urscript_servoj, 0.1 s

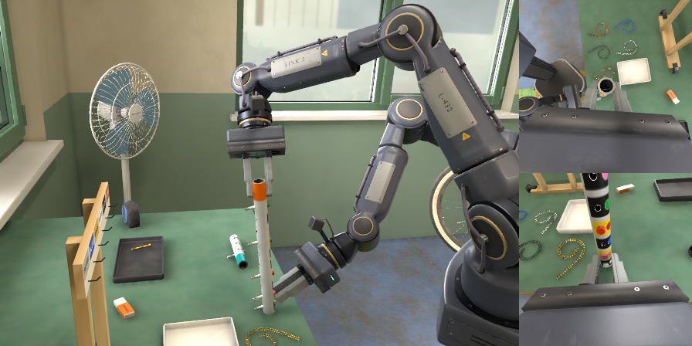R joints -18 86 28 92 5 -32 121, 443 280 42, 43 74 -52, 87 -50 0, 20. L joints -27 47 -50 71 -11 93 119, 471 325 279, -43 35 -83, 74 66 -11, 25. Torso joints 561. Camera -32 913 582, 62 -72 -33, -75 -66 4
servoj([-0.3115, 1.4987, 0.4863, 1.5996, 0.0911, -0.5658, 2.1044]) # right
rq_move(209) # right
servoj([-0.4792, 0.8263, -0.8692, 1.2315, -0.1960, 1.6152, 2.0814]) # left
rq_move(198) # left
set_torso([0.561])

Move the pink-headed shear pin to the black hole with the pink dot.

servoj([-0.3135, 1.4959, 0.4864, 1.6018, 0.0948, -0.5661, 2.1040]) # right
rq_move(255) # right
servoj([-0.4740, 0.8308, -0.8651, 1.2486, -0.1891, 1.5963, 2.0825]) # left
rq_move(254) # left
